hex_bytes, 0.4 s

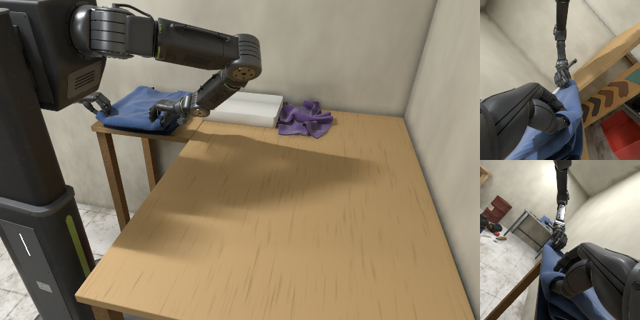R -296 548 1107, -52 83 21, -77 -56 30, 15, tips 13 25 105, 18 53 105, 3 53 105, -10 54 102, -23 54 92. L -495 548 1162, 56 83 -6, -82 56 9, 4, tips 12 -31 105, 17 -48 105, 4 -48 105, -11 -48 102, -24 -49 92. Base. Camera 612, 0 54 84, 100 0 0

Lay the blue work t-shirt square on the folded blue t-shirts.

7FF84A803800800800A818017EB7F37F383A7FD80183D7FF7FF83C80280084E8008047BB7FB800800800BE780086380E8007A180B7F979B80A80079E80180C79F801800800800
